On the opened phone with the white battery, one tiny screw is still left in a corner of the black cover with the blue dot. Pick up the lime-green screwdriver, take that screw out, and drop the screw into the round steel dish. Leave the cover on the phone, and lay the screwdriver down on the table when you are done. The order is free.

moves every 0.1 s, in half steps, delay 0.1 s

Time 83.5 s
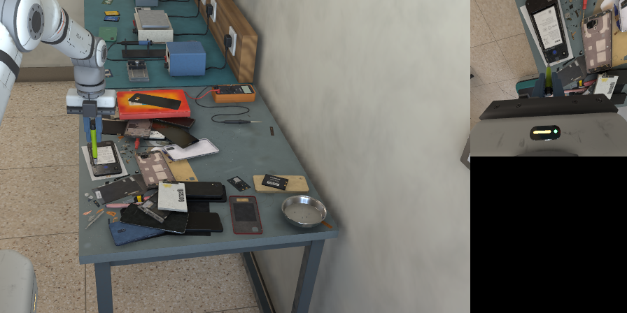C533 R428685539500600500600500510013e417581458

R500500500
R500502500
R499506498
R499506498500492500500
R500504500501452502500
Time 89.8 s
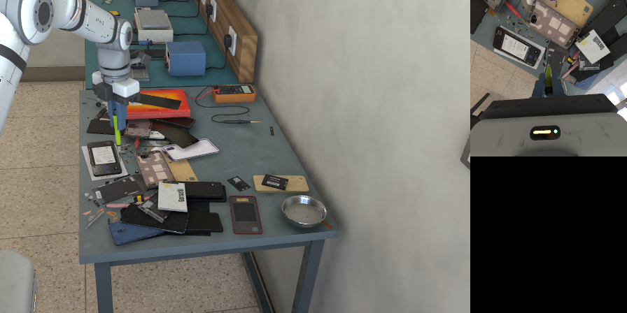C533 R447670533502600501579499439013e423575451

R617488471502526499500
R616488469500524497500
R615492470500522497500
R615494470500520497500
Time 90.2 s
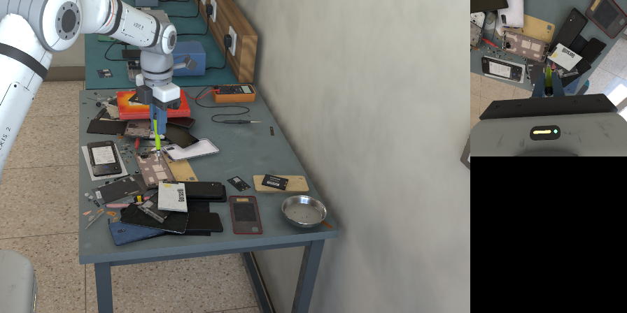C533 R472668526503600501566499425013e434575448

R616496469500520497500
R617498471500522497500
R616500472502522499500
R616502472502522499500
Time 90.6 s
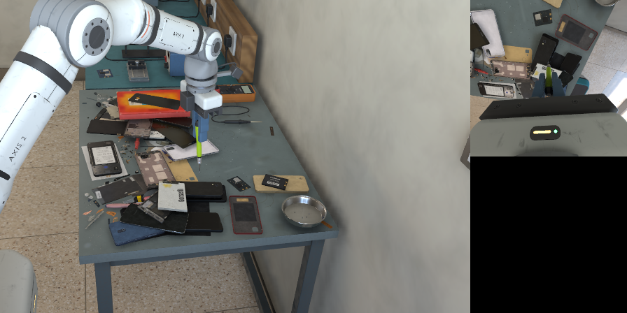C533 R498667520504600501553499415013e446579446

R615504470500524497500
R616508472500524497500
R617512473500524497500
R617518473500528497500
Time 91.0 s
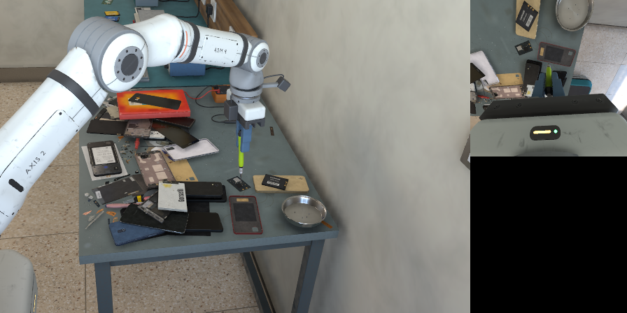C533 R523668514505600501537499407013e459588445

R611522475500530497500
R592526480502530496500
R571530485502528496500
R543526491500524497500
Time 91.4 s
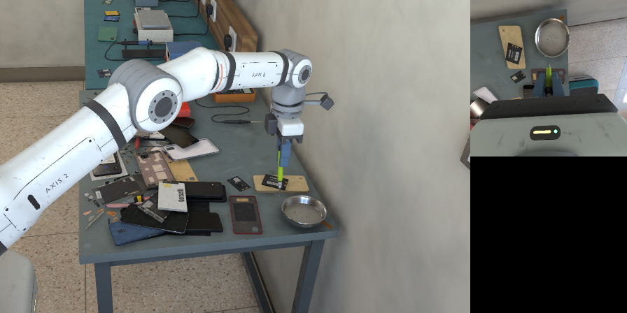C533 R545673509507600501516500401013e472604445

R522522496500518497500
R507512500
R503502500500502500500
hold
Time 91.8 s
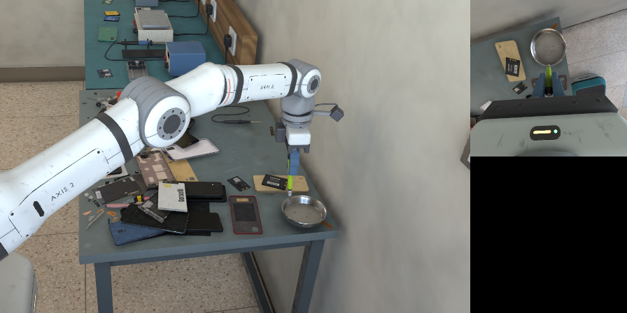C533 R549677508508600500506500400013e476612445

hold
hold
hold
R500502497
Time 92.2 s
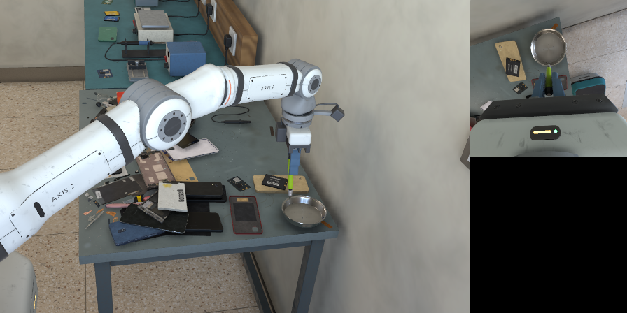C533 R549677508508600500506500400013e476613446

R504506495
R505508494
R506508495
R506508495
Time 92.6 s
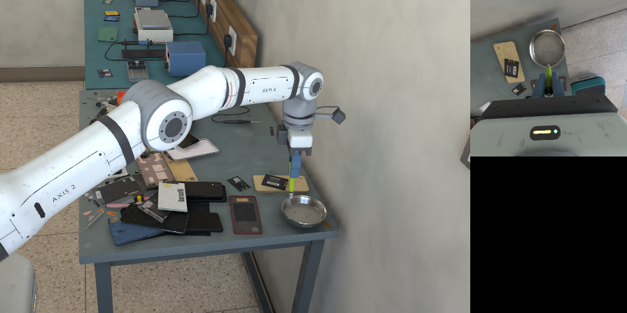C533 R550679507508600500506500400013e477613445

R506506495
R506506495
R505506496
R505508494
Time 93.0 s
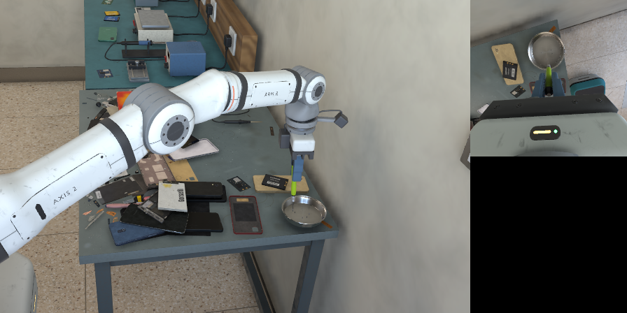C533 R552680506508600500506500400013e478614445

R504508495
R503506498
hold
R500502500
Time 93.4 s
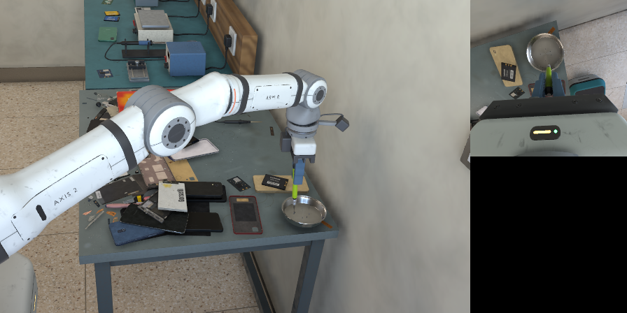C533 R553682505508600500506500400013e478615445

R499502498
R499504498
R500502500
R500502500
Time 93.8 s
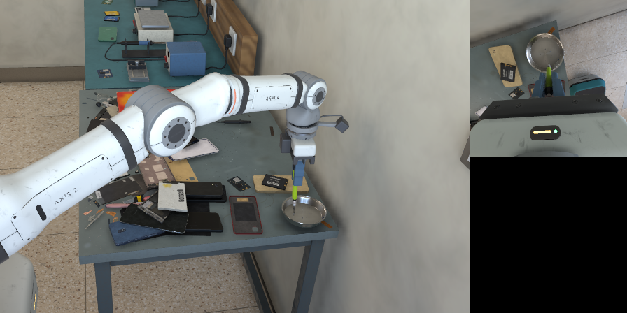C533 R552683505508600500506500400013e478615445

R500502500
R500504500
hold
R500500500
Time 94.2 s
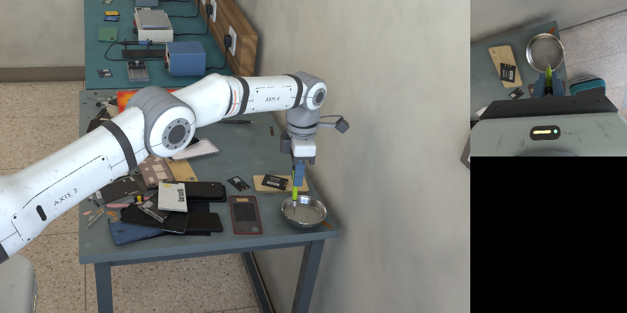C533 R553683505508600500506500400013e478616445

hold
hold
hold
hold
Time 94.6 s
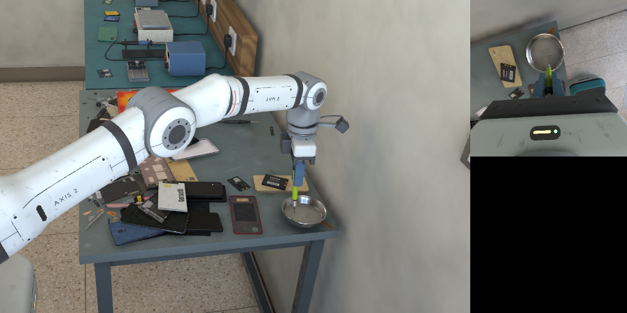C533 R553683505508600500506500400013e478616445

hold
R502500499
R504502499500500497500
R504504499501500494500
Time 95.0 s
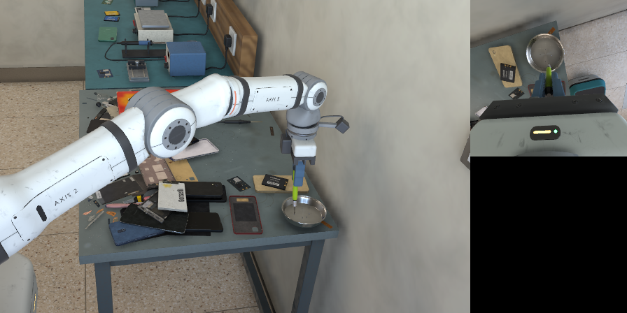C533 R553683505508600500506500400013e479616445

R500508500500500490500
R490506500502500479500
R480506500501500467500
R473510497501500462500
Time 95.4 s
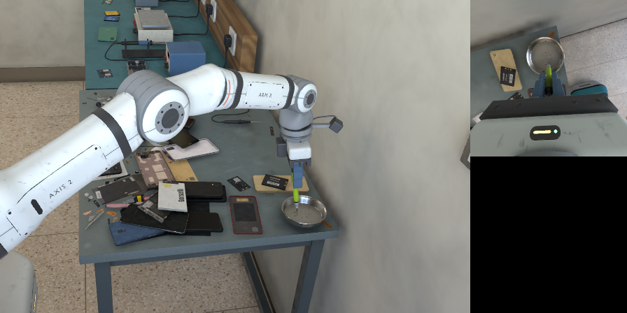C533 R552684505520598501505500400013e476608444

R473512497503500463500
R475514496501500464500
R476514498501500464500
R479516498501500464500
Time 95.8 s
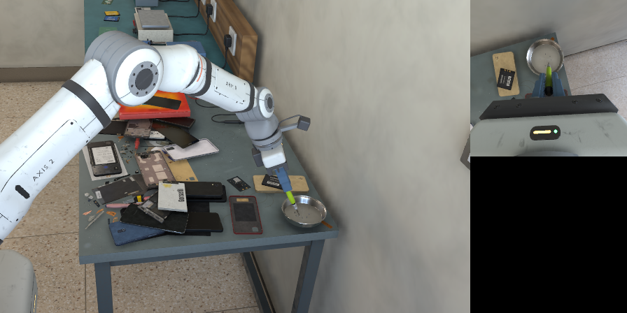C533 R547687505547588502505500400013e465592444

R480516500502500466500
R491512502501500472500
R499500508500500480500
R487468522500500490500
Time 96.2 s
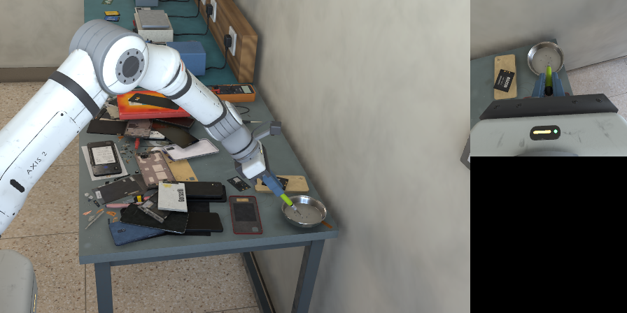C533 R544690505565576503505500400013e459589446

R469442533
R475450523
R492482509500500500500
hold
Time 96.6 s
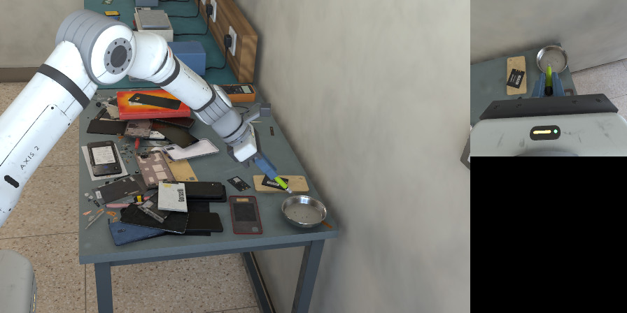C533 R539681510567574503505500400013e454586447

R500500500
hold
R497498500
R478494497501498494500
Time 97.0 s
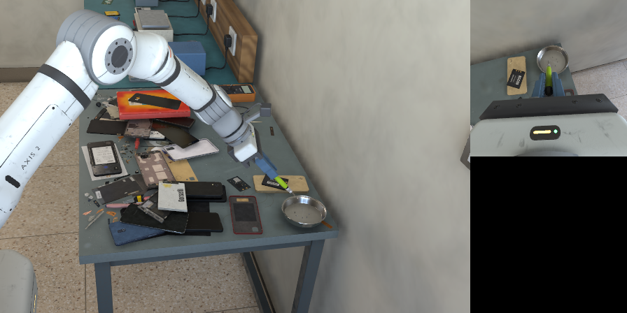C533 R539681510567574503505500400013e454586447

R455488493503496488500
R426482495503494483500
R407482499503494483500
R391482504503494480500
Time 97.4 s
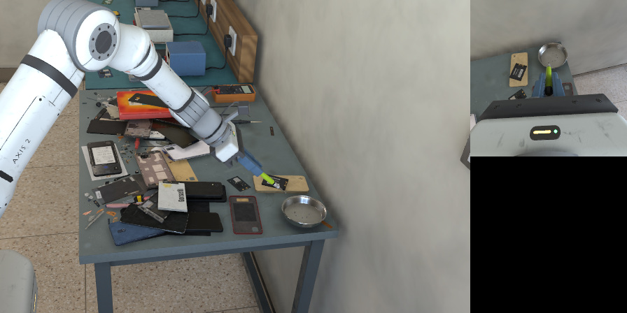C533 R527679509574567507509501400013e448580446

R383484507503494480500
R378488510503496480500
R378492513504496482500
R380496516504494482500
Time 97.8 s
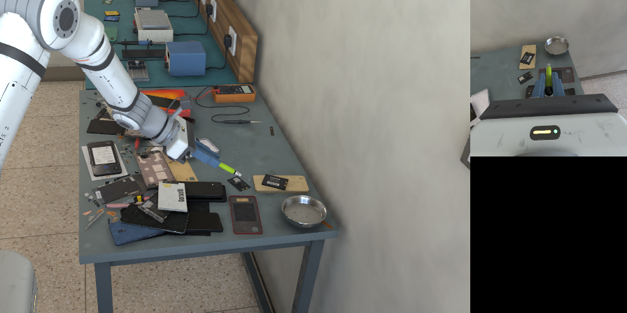C533 R502676511582556512513502401013e434574447

R381500518503494483500
R381504521503496483500
R379508522503496483500
R381514523503494480500
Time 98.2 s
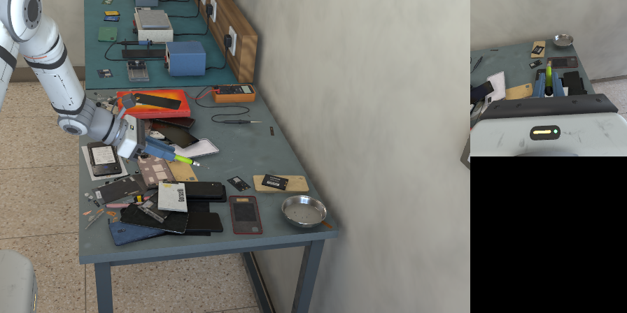C533 R476676515588545516517503401013e418574452

R382520525503494480500
R386528527503494480500
R389536528505494479500
R397552529505492479500
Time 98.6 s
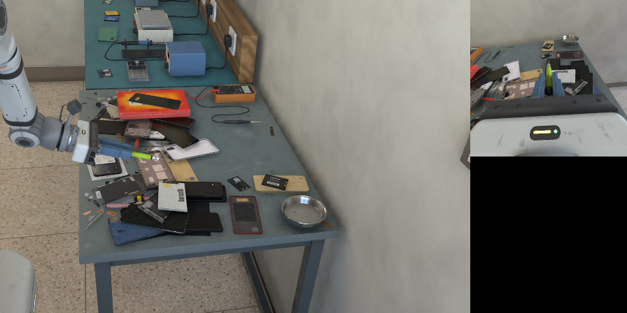C533 R450681520593531521521502402013e402582460

R410566529503492478500
R435574526503492478500
R458576521505492479500
R481568514504494485500
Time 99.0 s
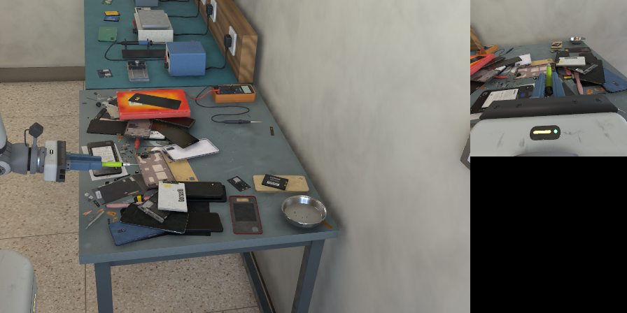C533 R433696526595515527527501404013e387601470

R496556508503496488500
R504540505501496492500
R505528504501498494500
R504514502
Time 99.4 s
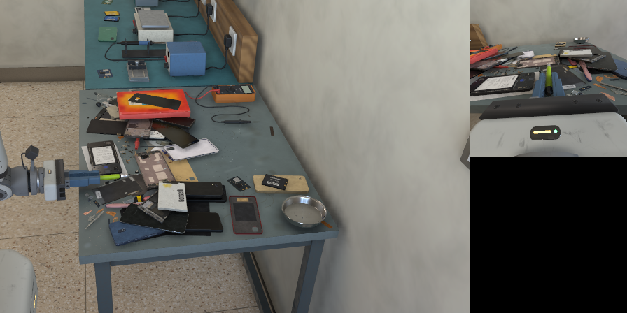C533 R432707528595506529529500404013e384617475

hold
R500500500
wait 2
R500502500
R500506500
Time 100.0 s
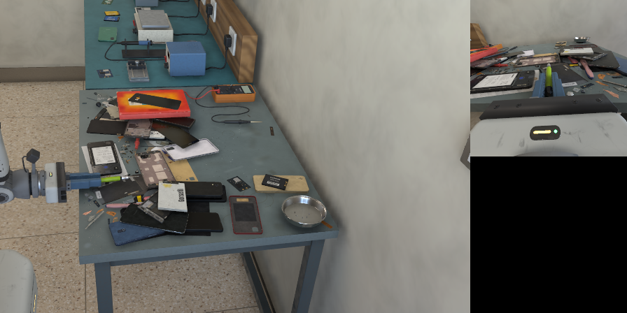C533 R432708528595506529529500404013e384619476

R500506500
R502506499
R502506499
R500506500
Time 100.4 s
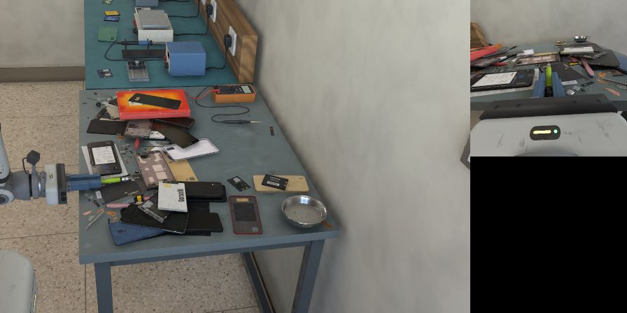C533 R432709528595506529529500404013e384621476

R500500500
hold
hold
hold
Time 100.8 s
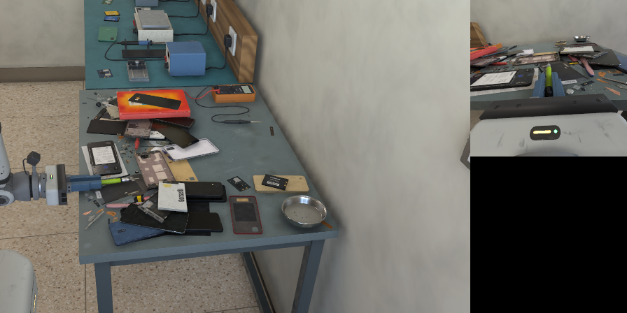C533 R433710528595506529529500404013e384621477

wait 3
R500498500500498500513
hold
R500500500500500500500
R500500500
hold
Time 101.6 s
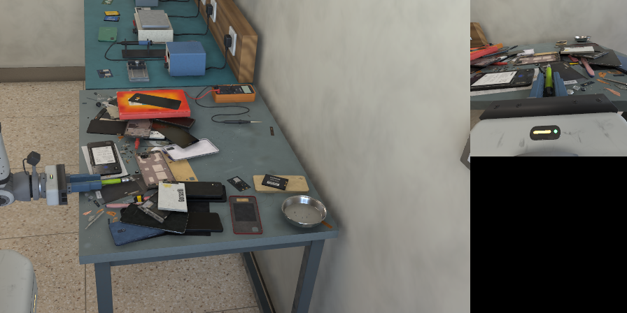C533 R432709528595506530530500405025e384621477

hold
hold
hold
R497494500498500507500
R492486499495500514500
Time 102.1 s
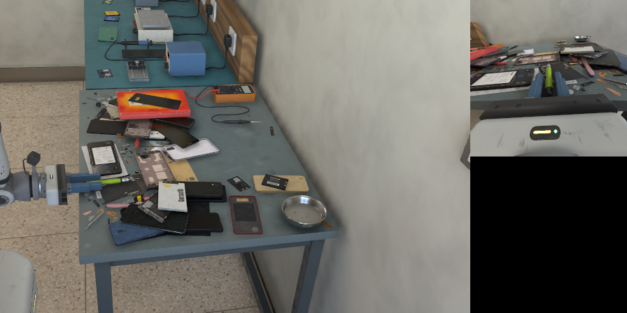C533 R432709528595506530530500405026e384621477

R482474493494500522500
R473468490491500529513
R461460487489502533500
R451456484489502533527
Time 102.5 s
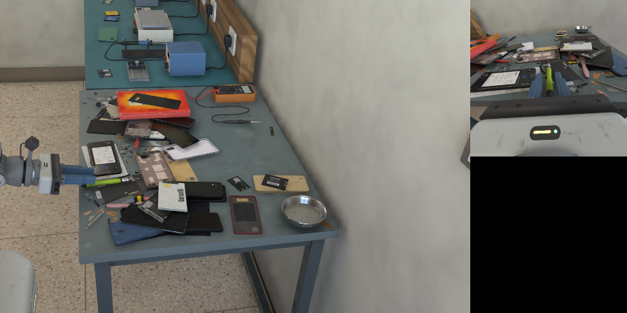C533 R428704527592524529530500405026e383608472

R449458485491500529500
R454464484492500523530
R464474489495502516500
R474484492496502511500
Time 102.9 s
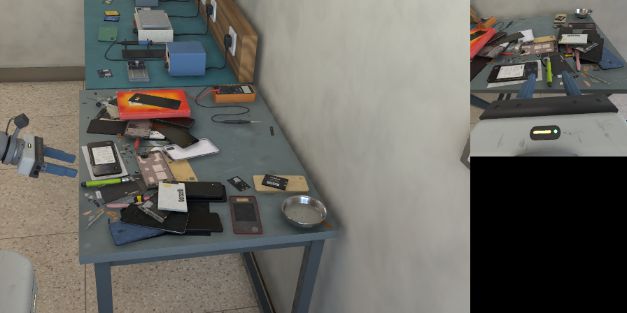C533 R417695523586544527530500405058e381592463

R488492497
hold
hold
hold
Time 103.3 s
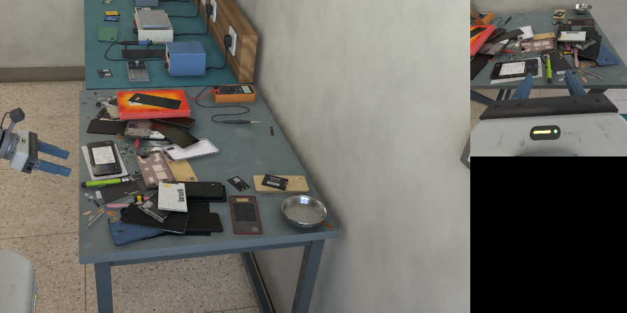C533 R415694523584547526530500404066e380588460

hold
hold
hold
hold
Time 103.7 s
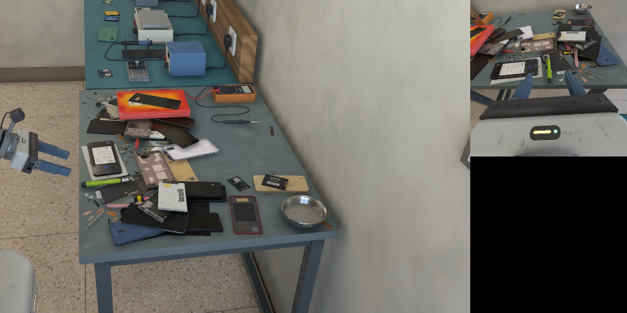C533 R415694523584547526530500404066e380588460

hold
hold
hold
hold
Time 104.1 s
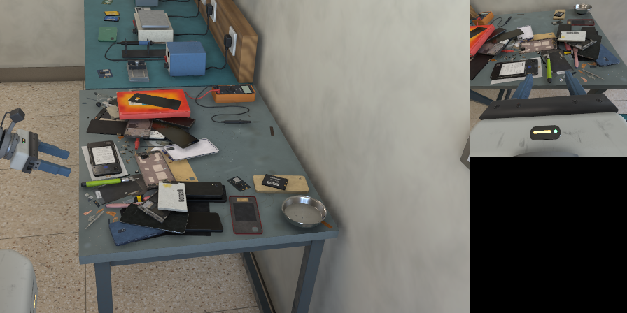C533 R415694523584547526530500404066e380588460

done
